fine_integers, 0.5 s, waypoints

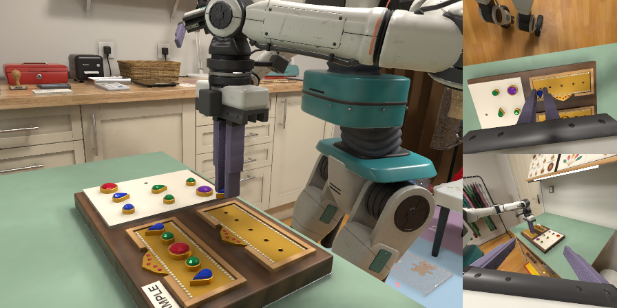R 412 -151 327, 22 90 -39, 89 -35 -30, 128. L 446 318 81, 0 -1 -100, -37 93 0, 17. Base. Camera 572 832 300, -24 -93 -29, -97 24 3
41177,-15126,32712,-18407,-10088,-9433,12800,44586,31839,8102,5851,-30816,70,1689,0,0,0

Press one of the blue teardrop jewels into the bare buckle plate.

41167,-15134,32716,-18409,-10089,-9434,12800,44653,32015,6584,5897,-30818,62,41,-11,2,1
